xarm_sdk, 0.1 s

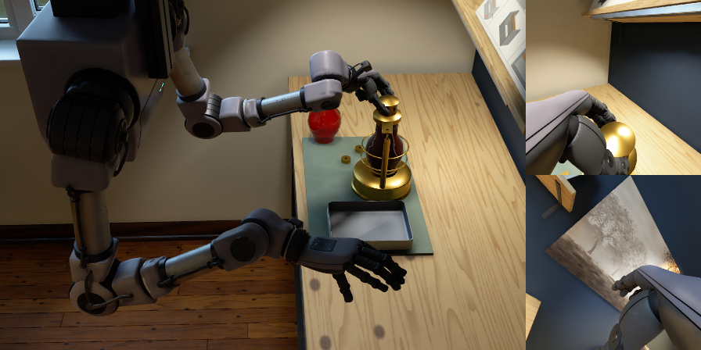R 505 -221 301, 65 -25 -72, 72 -12 69, 96, tips 15 -12 123, 26 105 124, 5 106 125, -16 106 122, -40 102 103. L 549 429 269, 63 -13 -77, -19 -98 0, 39, tips 15 -19 124, 23 -73 125, 5 -74 125, -12 -43 56, -28 -39 52. Base. Camera 430 -1086 1230, -10 78 -62, 99 11 -2
right.set_servo_cartesian([505.3, -220.8, 301.2, 136.3, 5.9, 74.8])
right.set_gripper_position(850)
right.move_thumb(15.0, -12.0, 123.1)
right.move_index(25.9, 105.4, 124.4)
right.move_middle(5.0, 106.3, 125.3)
right.move_ring(-16.1, 106.2, 121.7)
right.move_little(-39.7, 102.0, 103.2)
left.set_servo_cartesian([549.3, 428.6, 269.2, 179.9, -40.1, -11.0])
left.set_gripper_position(346)
left.move_thumb(14.7, -19.2, 124.3)
left.move_index(22.8, -72.9, 125.2)
left.move_middle(5.0, -73.8, 125.2)
left.move_ring(-11.8, -42.7, 55.8)
left.move_little(-27.6, -39.5, 51.7)
base.move(0.0, 0.0, 0.0)

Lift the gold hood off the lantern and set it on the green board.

right.set_servo_cartesian([505.1, -220.5, 301.2, 136.3, 5.9, 74.8])
left.set_servo_cartesian([519.6, 428.6, 281.9, 179.9, -40.0, -11.1])
left.set_gripper_position(215)
left.move_thumb(17.1, -41.9, 118.7)
left.move_index(21.9, -61.6, 122.7)
left.move_middle(5.0, -62.3, 122.1)
left.move_ring(-11.6, -42.7, 55.7)
left.move_little(-27.2, -38.7, 52.3)
base.move(0.1, 0.1, 0.0)
